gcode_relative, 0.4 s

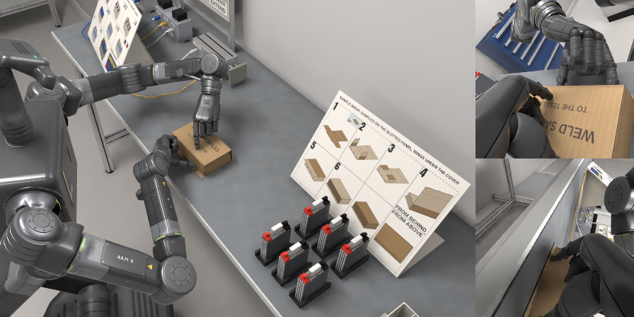R 377 167 22, 75 34 -56, -41 91 0, 67, tips 15 -12 123, 15 97 126, 6 44 74, -10 40 66, -22 39 59. L 450 197 54, -6 -16 -99, 41 90 -17, 69, tips 15 12 122, 16 -101 125, 6 -43 74, -10 -40 66, -21 -40 59. Base. Camera 324 -851 1055, 15 67 -72, 97 -23 0

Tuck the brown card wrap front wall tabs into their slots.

T1 G91 G1 X-2.9 Y-1.8 Z-1.2 A0.0 B0.0 C0.0 S65.0
T2 G91 G1 X1.5 Y0.7 Z0.3 A0.0 B0.0 C0.0 S53.6
